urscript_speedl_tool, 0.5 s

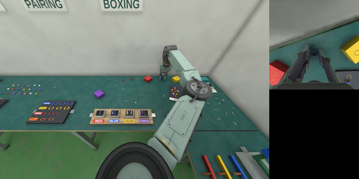R 249 485 643, 4 99 13, 94 0 -33, 23. Base. Head 0 45. Camera 506, 0 71 71, 100 0 0

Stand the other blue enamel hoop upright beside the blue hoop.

speedl(in_tool([-0.017, -0.013, -0.095, 0.00, -0.02, -0.02]), a=5)
rq_move(210)
set_base([0.000, 0.000, 0.000])
set_head([0.00, 0.00])
